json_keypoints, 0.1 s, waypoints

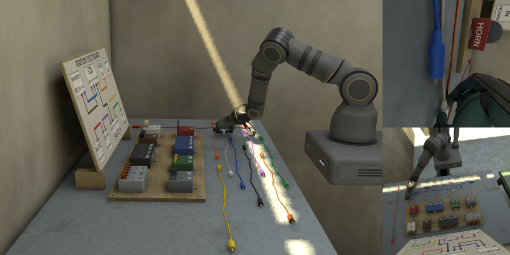R 422 -411 6, 0 -76 -65, 100 0 -1, 3, tips 15 28 90, 15 49 92, 5 37 53. Base. Camera 536 1273 470, 1 -97 -26, -100 -1 1
{"arm": {"points": [422.2, -319.7, 84.1, 410.3, -410.9, 6.2, 433.0, -411.0, 6.0], "thumb": [14.7, 27.5, 90.2], "index": [15.3, 48.5, 91.9], "middle": [5.0, 37.1, 52.9]}, "base": [0.0, 0.0, 0.000]}

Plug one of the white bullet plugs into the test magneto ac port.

{"arm": {"points": [421.5, -318.6, 92.8, 411.2, -411.0, 16.1, 432.1, -410.9, 16.1], "thumb": [16.7, 42.2, 82.7], "index": [18.2, 34.7, 83.2], "middle": [5.0, 37.1, 52.8]}}
